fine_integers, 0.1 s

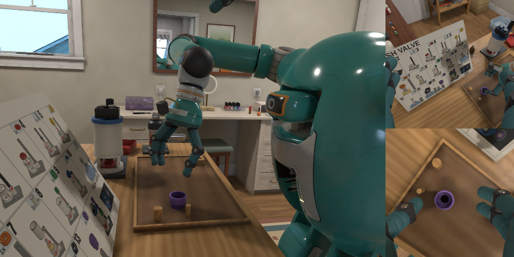R 424 20 112, 23 17 -96, 65 -76 2, 69, tips 0 -44 145, 12 43 146, -12 43 147. L 425 231 425, 70 -45 -56, -57 -82 -4, 126, tips 0 75 145, 12 -74 147, -12 -74 147. Base. Camera 495 589 333, -19 -95 -23, -98 18 5
42440,2013,11243,-28380,-10587,-4239,6946,0,-4366,14548,1152,4292,14640,-1151,4287,14658,42457,23117,42479,24518,-7948,13252,12610,0,7514,14544,1151,-7408,14653,-1151,-7409,14653,0,0,0

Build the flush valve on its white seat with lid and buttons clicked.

40883,2162,8680,-28443,-9832,-4417,6990,0,-4324,14549,1152,4326,14641,-1152,4322,14659,42476,23102,42527,24515,-7943,13260,12610,0,7516,14543,1151,-7410,14652,-1151,-7410,14652,5,0,-1
